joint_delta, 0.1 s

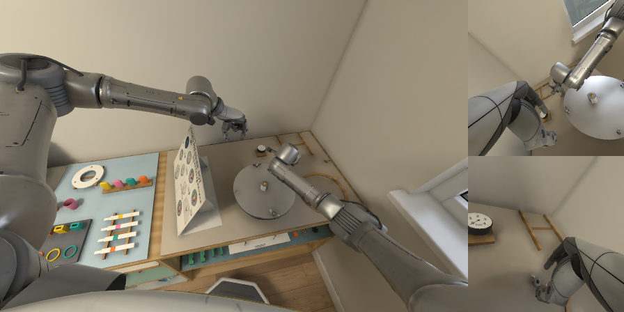R joints 38 16 -48 62 2 -72 85, 736 -188 887, 0 0 -100, 82 -57 0, 24, tips 14 23 134, 17 79 136, 6 47 80, -11 43 71. L joints 81 56 -90 113 74 -35 19, 635 80 1154, 0 0 -100, -48 87 0, 24, tips 14 -23 135, 17 -79 136, 7 -47 80, -11 -44 71. Torso joints 932. Base. Camera 135 12 1628, 65 9 -76, 14 -99 0

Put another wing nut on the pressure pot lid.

R500498499491499507502498t501502500i500497500m500500501r500500500 L500500500500500500500499t500500500i500500500m500500500r500500500 B500500500
